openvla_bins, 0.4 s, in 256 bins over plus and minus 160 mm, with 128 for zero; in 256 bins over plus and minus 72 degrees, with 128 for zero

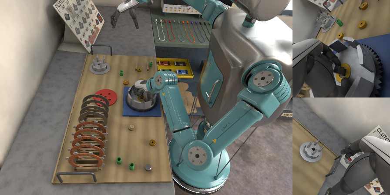R -103 -354 994, -8 69 72, -100 -3 -9, 96, tips 15 -12 123, 23 105 124, 5 106 125. L -23 6 923, -14 69 71, 74 55 -39, 20, tips 17 -22 107, 17 -70 108, 7 -44 65. Base. Camera 1552, 8 -69 -72

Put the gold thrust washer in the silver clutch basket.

120 131 124 128 125 126 255 128 132 129 129 124 129 128 126 128 128 128 128 128 128 128 48 128 129 128 128 126 129 128 128 128 128 128 128
